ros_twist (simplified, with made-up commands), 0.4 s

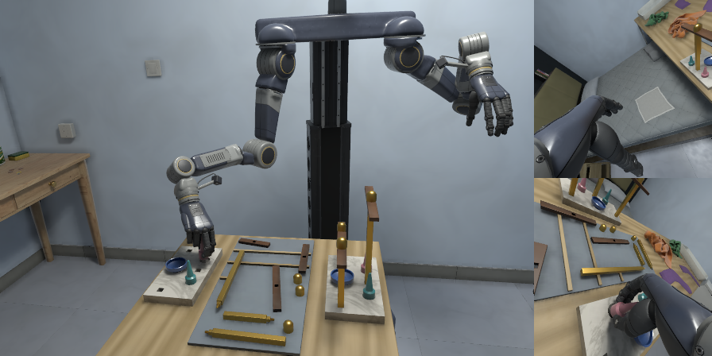R 433 -457 53, 3 -7 -100, 86 50 -1, 22, tips 15 28 124, 24 63 125, 6 65 125, -10 42 56, -22 42 51. L 373 328 347, 0 0 -100, -100 0 0, 96, tips 15 12 123, 21 -106 124, 4 -106 125, -13 -107 122, -28 -104 102. Base. Camera 1386 -288 605, -94 2 -34, 4 100 -5

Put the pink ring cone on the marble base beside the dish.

right_twist: {linear: {x: 0.001, y: 0.003, z: -0.017}, angular: {x: -0.19, y: -0.07, z: 0.00}}
right_gripper: {position: 0.007}
right_thumb: {thumb_x: 0.000, thumb_y: 0.000, thumb_z: 0.000}
right_index: {index_x: 0.000, index_y: 0.000, index_z: 0.000}
right_middle: {middle_x: 0.000, middle_y: 0.000, middle_z: 0.000}
right_ring: {ring_x: 0.000, ring_y: 0.000, ring_z: 0.000}
right_little: {little_x: 0.000, little_y: 0.000, little_z: 0.000}
left_twist: {linear: {x: 0.000, y: 0.000, z: 0.000}, angular: {x: 0.00, y: 0.00, z: 0.00}}
left_gripper: {position: 0.096}
left_thumb: {thumb_x: 0.000, thumb_y: 0.000, thumb_z: 0.000}
left_index: {index_x: 0.000, index_y: 0.000, index_z: 0.000}
left_middle: {middle_x: 0.000, middle_y: 0.000, middle_z: 0.000}
left_ring: {ring_x: 0.000, ring_y: 0.000, ring_z: 0.000}
left_little: {little_x: 0.000, little_y: 0.000, little_z: 0.000}
cmd_vel: {linear: {x: 0.000, y: 0.000}, angular: {z: 0.000}}
